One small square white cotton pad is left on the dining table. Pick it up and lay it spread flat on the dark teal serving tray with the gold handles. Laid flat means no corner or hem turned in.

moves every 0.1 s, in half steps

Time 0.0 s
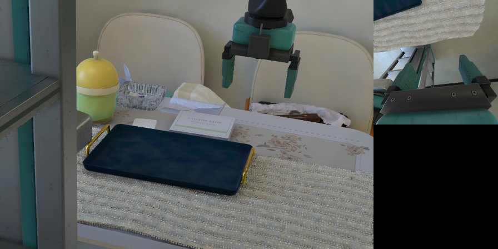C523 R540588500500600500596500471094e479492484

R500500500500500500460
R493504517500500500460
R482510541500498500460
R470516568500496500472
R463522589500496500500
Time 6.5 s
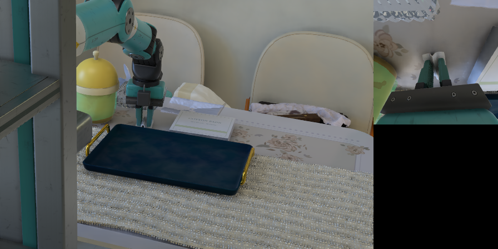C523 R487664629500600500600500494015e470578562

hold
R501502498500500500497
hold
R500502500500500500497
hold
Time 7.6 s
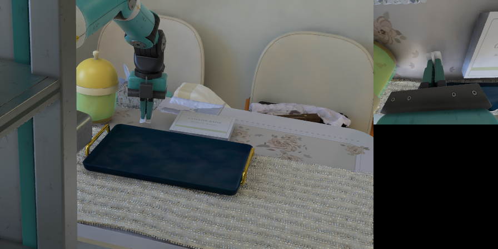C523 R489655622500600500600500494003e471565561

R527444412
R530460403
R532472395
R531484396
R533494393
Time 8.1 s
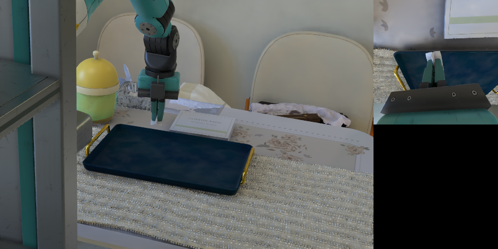C523 R497647597500600501600500494003e477539551

R532504395
R533518397497500501500
R531530401
R523540424
R515542447
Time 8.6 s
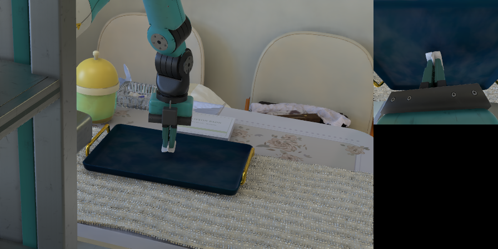C523 R505654573500600500600500494003e486533544

R509540471
R505530487
R502520496
R501512498
hold
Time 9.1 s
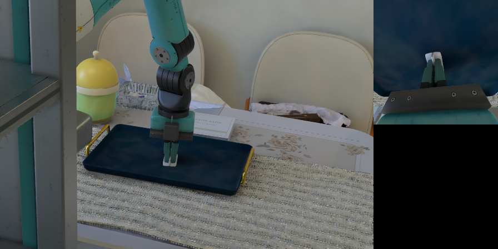C523 R506660570500600499600500494003e490538545

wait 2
R500502500
R500506500
R500510500
hold
R500506500500500500533
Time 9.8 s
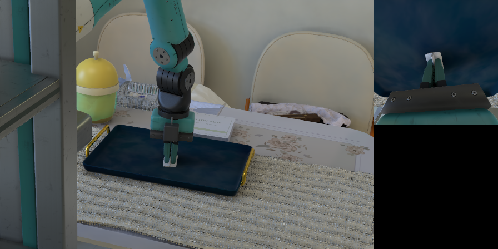C523 R506660570500600499600500494003e490538545

hold
hold
hold
hold
hold
R500478500
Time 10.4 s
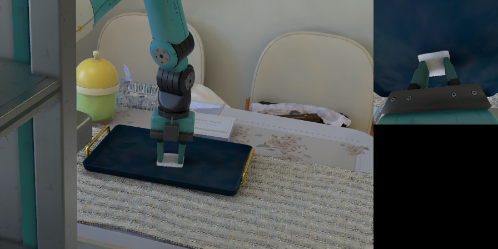C523 R506660570500600500600500494035e490538545

R498452499
R498420499
R498402499
R499406502
R501428503500500500524
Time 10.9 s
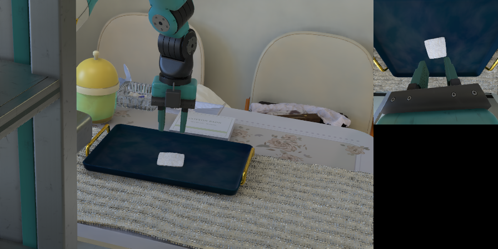C523 R505639571500600500600500494036e485523538

R500454500
R500472500
R500488500
hold
hold
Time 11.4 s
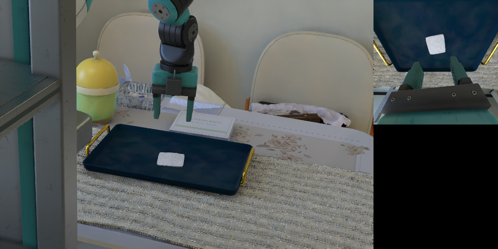C523 R506634571500600500600500494060e483518534

hold
hold
hold
hold
hold
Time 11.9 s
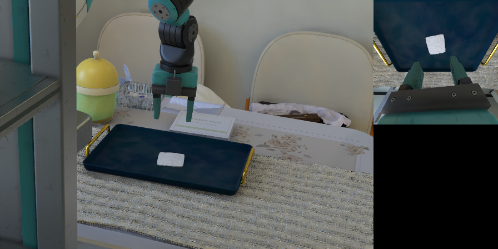C523 R506634571500600500600500494060e483518534

hold
hold
hold
hold
hold
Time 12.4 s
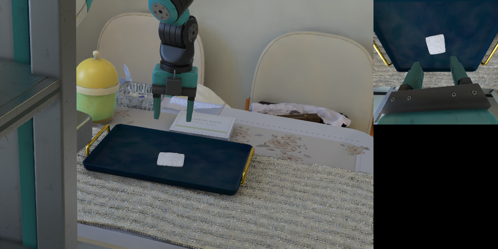C523 R506634571500600500600500494060e483518534

done
